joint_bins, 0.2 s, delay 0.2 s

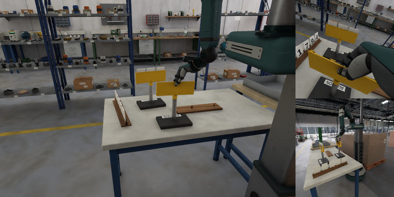R joints -33 58 126 -52 36, 447 289 248, 3 45 -89, 99 8 7, 0, tips 16 38 124, 21 52 126, 4 53 123. Torso joints 907. Base. Camera -465 477 552, 92 -3 -39, -4 -100 -1

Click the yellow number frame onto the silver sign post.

128 128 128 128 128 0 127 128 128 128 127 127 129 128 129 128 128 128 128
